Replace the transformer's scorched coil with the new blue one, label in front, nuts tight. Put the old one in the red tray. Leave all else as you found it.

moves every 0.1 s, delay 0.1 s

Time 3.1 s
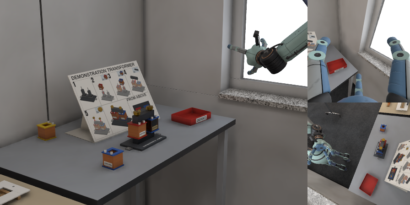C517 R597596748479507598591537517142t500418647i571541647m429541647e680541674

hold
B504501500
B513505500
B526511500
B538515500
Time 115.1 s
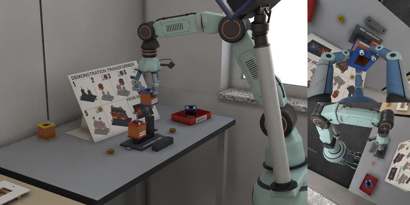C517 R496633733500600500444500417047t500476645i532518646m471517646e576563698

Ri470492488
Rm530493488
R501503501499500501500
R501510503498500501500t500508497
R501517504498501501500
R501523502498501501500i470493489
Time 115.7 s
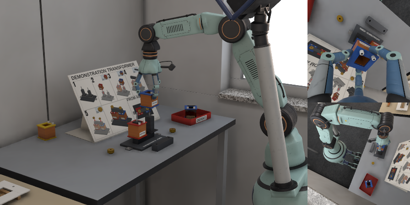C517 R496636734499600499444498417047t500476645i532518646m471517646e576563699

R501523500
R500519500499500501500i470493488
R500514500
R500510500t500507497
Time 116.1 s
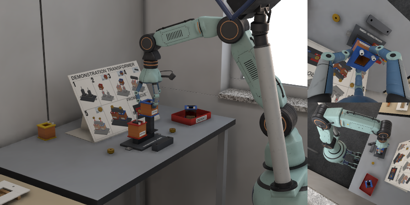C517 R496645734498600497443496418047t500476645i532518646m471517646e575564700

R500505500m530494487
R500502500
Ri469493488
hold
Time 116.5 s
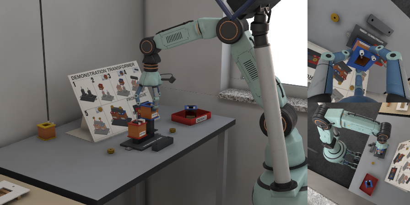C517 R497648734498600497443496418047t500476645i532518646m471517646e574564700

hold
R500508499t500506498i469494488
R500518499
R500524500m531494487
R500525500
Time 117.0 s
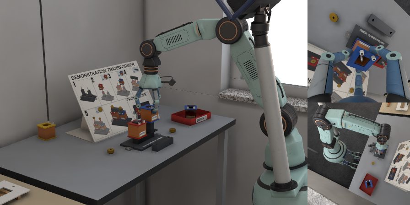C517 R497652734498600497443496418047t500476645i532518646m470517646e573565701

R501521499i469493488
R500514500
R500506500
R500501500
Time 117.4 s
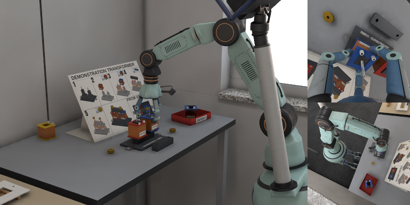C517 R497661734498600497443496418047t500476645i532518646m471517646e571566702

hold
hold
R500500500t500503499i485495496m515495496
R500500500500499500500t500499500i499500500m501500500
Rt500498500i502501500m498501500
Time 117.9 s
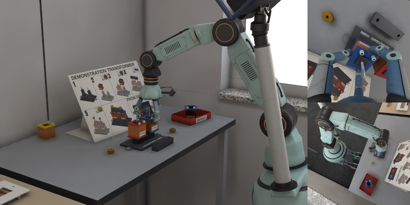C517 R497662734497600497443496418048t500476645i533518646m470517646e571566702

Rt500496500i503502500m497502500
Rt500484501i508505500m492506500
R500499500t500479501i514509500m486510500
R500489500i509506500m491506500
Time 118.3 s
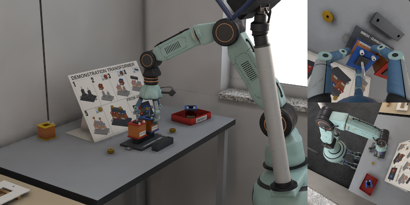C517 R497662734498600497444496417064t500465646i538521646m464520647e571566702

R500478500i502502500m496502500
R500470500t500497500i497498500m501499500
R501466499500501500500
R504466496500511499500i498499500
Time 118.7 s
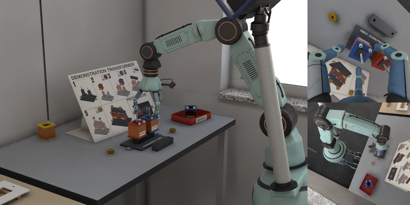C517 R497651734497600497444496417081t500453646i543525647m458524647e573565701

R508469493499522497500
R515479485499530496500
R520489476500535496500
R522500471500537497500
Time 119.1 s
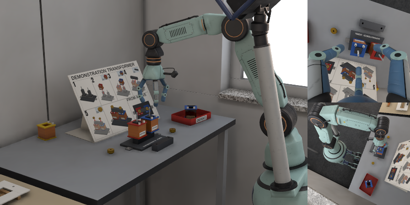C517 R502640729500600497418498443080t500453646i542524647m458524647e578561698

R519510471500537497500
R513518473500537496500
R507525474500538496500
R501530480500537496500
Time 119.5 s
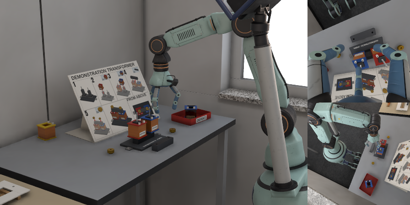C517 R509646717503600497400503496080t500453646i542524647m458524647e586557693

R497533485500536496500
R495533491501534496500
R496531496501530497500
R498524499501518499500
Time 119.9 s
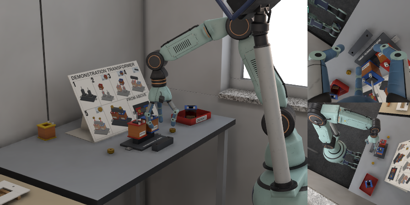C517 R508660711507600495412509547080t500452646i542524647m458524647e581559693

R500517500
R500509500
hold
R500500500500500500500
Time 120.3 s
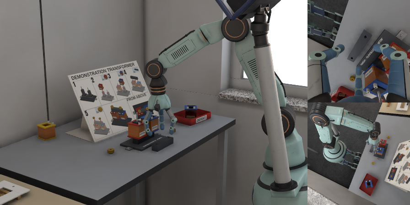C517 R508666711507600495417509556080t500452646i542524647m458524647e577561695

hold
R500501500t500505500i496497500m504498500
R500508499
R500516499t500505500i496498500m504498500
R500522499t500504500i496498500m504497500
R501523500i496498500
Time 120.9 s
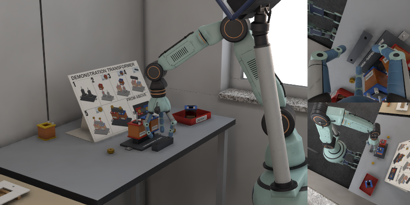C517 R508670711507600495418509556072t500457647i539522647m462522647e575562695

R500518500t500511498i485492497m514492497
R500512500t500505499i494496499m507496499
R500506500t500499500i501501500m499501500
hold
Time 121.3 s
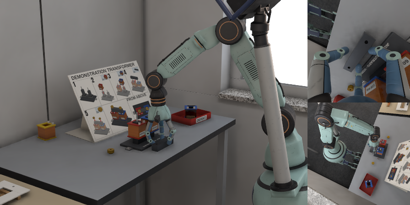C517 R508678711507600495418509556051t500466645i528516645m471516645e572564696

Rt500496501m495503501
hold
Rt500510500i491495500m509495500
Rt500508504i491495501
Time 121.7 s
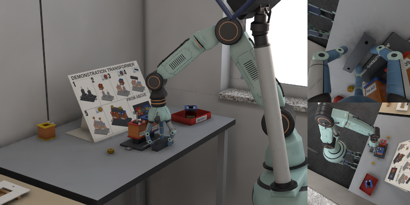C517 R508678711507600495418509556063t500461646i534520646m466520646e572564696

Rt500516499i491495500m510494500
Rt500518497i495497500m505497500
Rt500521494i496497500m506496500
Rt500519495i495495500m507495500
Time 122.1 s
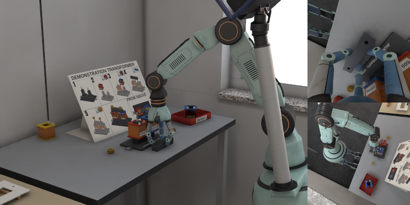C517 R508678711507600495418509556040t500474647i525515647m475515647e572564696

Ri493492499m508491499
Ri492488497m508487496
Ri492484495m507484495
Ri493482494m504484495
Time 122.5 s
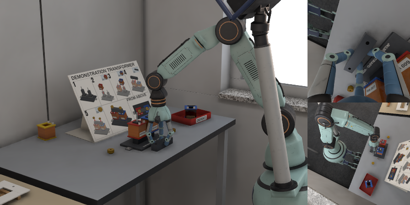C517 R508678711507600495417508556036t500478649i523516648m478516648e572564696

Ri494483494m502484495
hold
hold
R501490500
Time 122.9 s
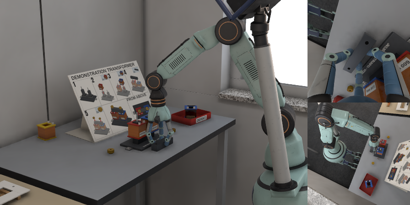C517 R508678711507600495418509556036t500477649i523515647m477515647e572564696

R500478500
R497464501
R495454503
R491450507
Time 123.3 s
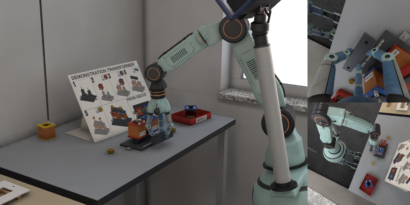C517 R507667711507600495417508556036t500475650i522514647m477513647e575562695

R487452510
R483455512
R479457514
R477461516
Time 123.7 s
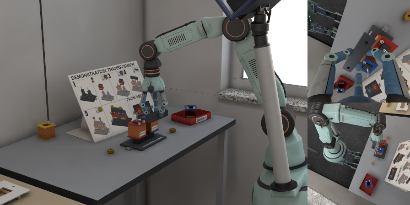C517 R501647715507600495417508556036t500475650i522514647m477513647e578561695

R476466518500499500500
R478478516
R482489513
R489501508
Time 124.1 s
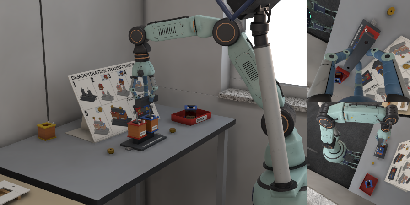C517 R491635722507600495417509555036t500475650i522514647m477513647e570566698

R495508503
R499507501
R500504500
R500502500
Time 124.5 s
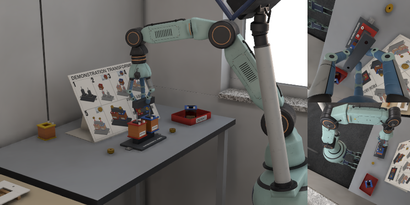C517 R489638724507600495417509555036t500475650i522514647m477513647e566568699

hold
hold
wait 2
R499505500500499498500
R498511501499499497500
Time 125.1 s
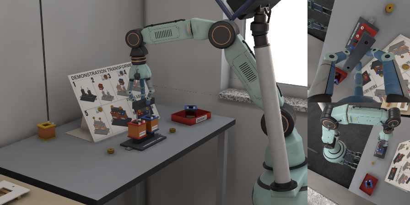C517 R489639724507600495417508555036t500475650i522514647m477513647e566568699

R498511501499499498500
R500508500
R501504500
hold
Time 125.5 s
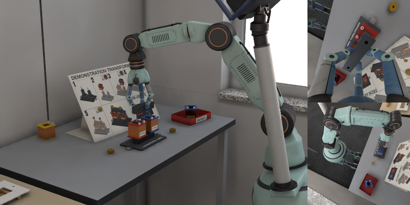C517 R488644724510599494416511554036t500475650i522514647m477513647e564570700

hold
hold
R500507499
R500516499
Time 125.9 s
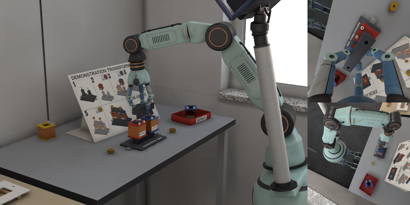C517 R488646724510599494416511554036t500475650i522514647m477513647e564570700

R500518500
R501513500
R501506500
hold
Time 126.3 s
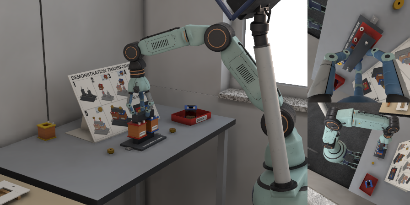C517 R488652724510599494416511554036t500475650i522514646m477513647e563571700

R500499500
hold
R500501500t500514495i501500500m500501500
R499501501t500505499m500501500
Rt500499500i501500500m499500500
R498501502t500496500i503500500m497499500
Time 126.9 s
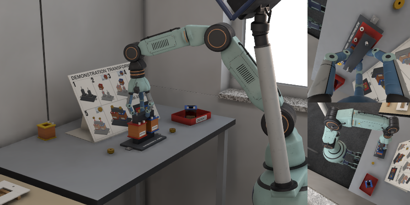C517 R488652724510599494416511554037t500475650i522516647m477515647e563571701

R498499501500499500500t500494499i504501500m495501500
R499491501t500489497i509504500m490504500
R500481500500499500500t500491497i505502500m495503500
R500473499500497500500t500498498i502500500m500501500
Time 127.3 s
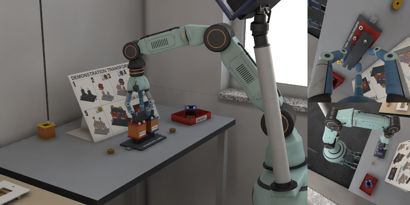C517 R488648725510599495416511553054t500464647i529518647m469517647e563571700

R498470498499492501500t500503499
R492476492499484501500t500504500m502499500
R485484484499476502500
R478495476498471503500
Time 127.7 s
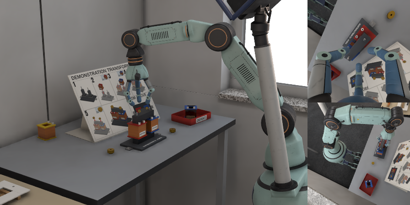C517 R485638722509599495408510537050t500467647i529517647m472517647e563571700

R475504473498468503500t500501500
R475511472499467503500
R475514472499466503500
R476517474499466503500
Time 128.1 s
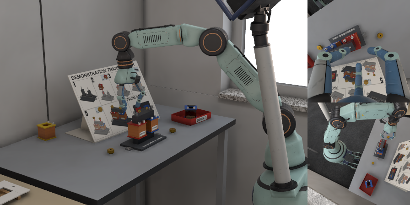C517 R475640710507600497401506489050t500468647i528517647m472516647e557575696

R477520475498466503500
R478522476499466503500
R479525477500466503500
R481529479500466503500
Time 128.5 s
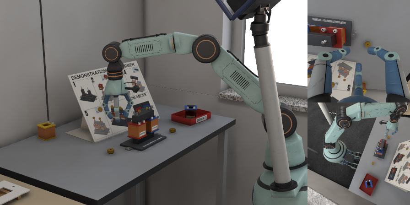C517 R465649699504600499420502440050t500468647i528517647m472516647e550580692

R485531484500467503500
R491532489500470502500
R495529494500476502500
R498522497500487501500
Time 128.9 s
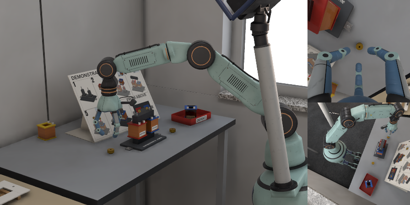C517 R459663693501600500456501410050t500468647i528517647m472516647e544586689

R500515499500496501500
R500508500
hold
hold
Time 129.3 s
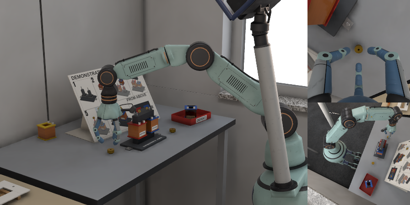C517 R459669692500600500462500407050t500468647i528517647m472516647e544587689

hold
R500507500
R499515501
R499520501
R500521500
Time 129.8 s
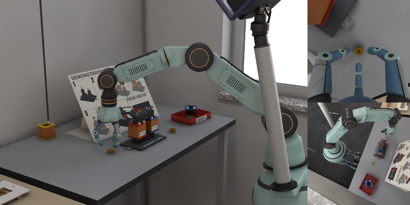C517 R459673693500600500462500407050t500468647i528517647m472516647e543588689

R500517500
R500511500
R500505500
hold
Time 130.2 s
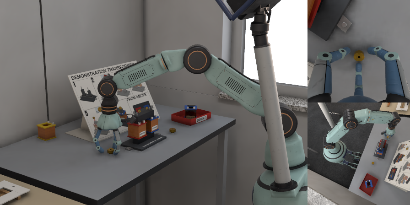C517 R459679692500600500462500407050t500468647i528517647m472516647e541590689

hold
Rt500506500i496497500m505497500
hold
Rt500506500i496497500m505497500
Rt500506500i495498500m505497500
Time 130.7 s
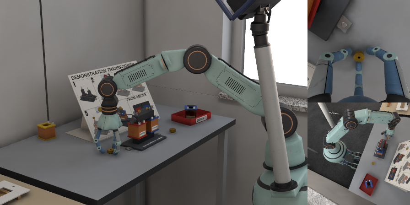C517 R459679692500600500462500407041t500473647i525514647m475514647e541590689

Rt500506500i495498500m505497500
Rt500506500i495498500m505497500
Rt500506500i496497500m505497500
Rt500505500i496497500m505497500
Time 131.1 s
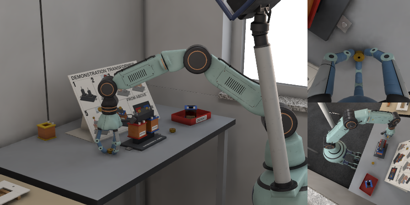C517 R459679692500600500462500407028t500480647i520512647m481511647e541590689

Rt500501500i496497500m505497500
Rt500502499i498499499m503499499
Rt500506497i494497497m506496496
R500501500t500509496i490495495m510494494
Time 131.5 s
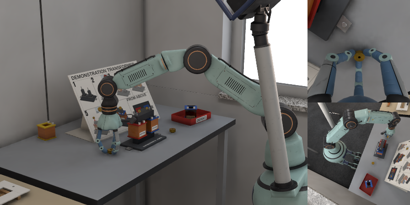C517 R459679692500600500462500407024t500481647i519510647m483510648e541590689

R500499500t500510496i488494495m512493494
R500490500500497500500i489494495
R500479500500493500500
R503467502500483500500i489493494
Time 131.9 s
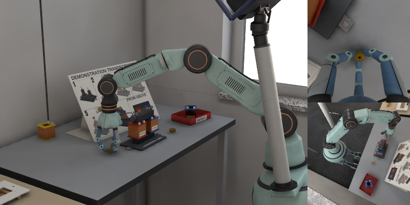C517 R459677692500600500465500406022t500483646i518510647m484509646e542589689

R506458505500472500500t500506497i492495496m507495496
R510456509499467500500m508495496
R514456512499466499500t500507497i490495496m509495496
R518458515500465499500t500509496i489494495m510494495
